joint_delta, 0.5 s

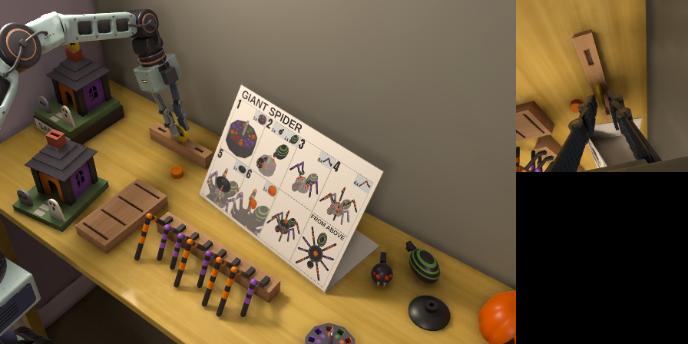R joints -26 65 -39 56 17 70 95, 673 11 83, -3 -33 -94, 100 -9 0, 22. Torso joints 337. Base. Camera -306 -869 1131, 61 40 -68, 55 -84 0

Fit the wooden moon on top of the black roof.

R500500500501500499500478 B500500500
